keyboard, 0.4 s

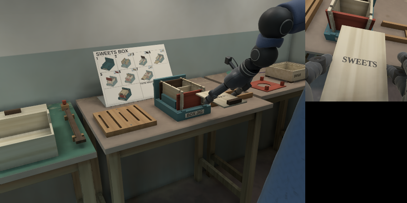R 252 335 917, -31 72 63, 85 -8 51, 115, tips 0 -57 179, 15 91 178, -15 70 179. Base. Camera 467, -1 35 94, 100 4 0

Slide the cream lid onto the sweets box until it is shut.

> a36 x14
